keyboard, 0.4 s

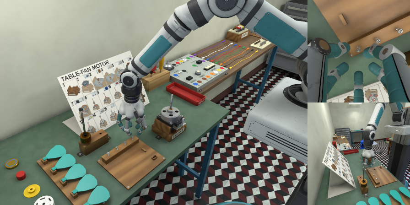R -63 673 777, 0 100 0, -83 0 56, 45, tips 0 -37 147, 24 -8 147, 16 22 147, -16 22 147, -26 -8 147. Base. Camera 761, 2 57 82, 100 -4 0

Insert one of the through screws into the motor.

> f2 x25 thumb 0 14 -1 index -3 1 0 middle -2 -4 -1 ring 4 -5 0 little 4 1 -1
